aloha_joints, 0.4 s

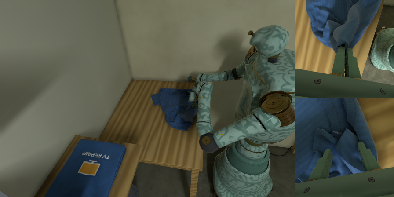R joints 12 37 -23 113 49 -112 76, 438 -335 43, 36 -26 -90, -22 -96 19, 52. L joints 62 22 -64 121 95 -118 33, 401 6 211, 24 -30 -92, -97 -3 -24, 4. Torso joints 367. Base. Camera 372 890 1042, 27 -71 -64, -96 -26 -12
[1.087, 0.379, -1.120, 2.118, 1.650, -2.068, 0.583, 0.03, 0.215, 0.638, -0.401, 1.979, 0.854, -1.946, 1.333, 0.47, 0.367, 0.000, 0.000, 0.000]

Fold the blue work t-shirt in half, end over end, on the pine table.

[1.087, 0.379, -1.120, 2.118, 1.651, -2.068, 0.583, 0.05, 0.218, 0.640, -0.408, 1.954, 0.836, -1.910, 1.315, 0.38, 0.367, 0.000, 0.000, 0.000]
